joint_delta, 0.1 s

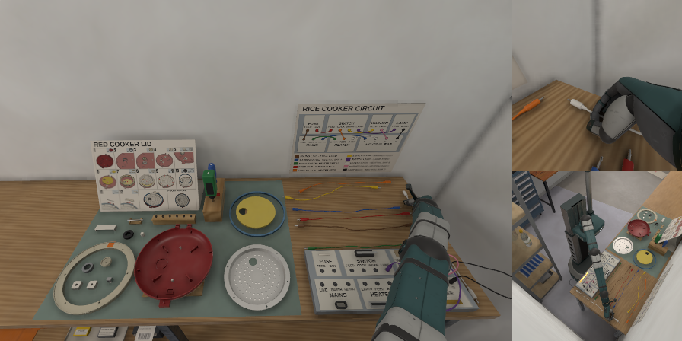R joints 33 92 26 10 54, 792 -429 -2, 62 19 -77, 29 -96 0, 0, tips 18 37 107, 19 51 109, 7 43 74. Torso joints 645. Base. Camera 23 182 805, 74 8 -66, 10 -99 0

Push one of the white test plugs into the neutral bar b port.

R500505493503500500t500506497i501494496m500500497 B500500500
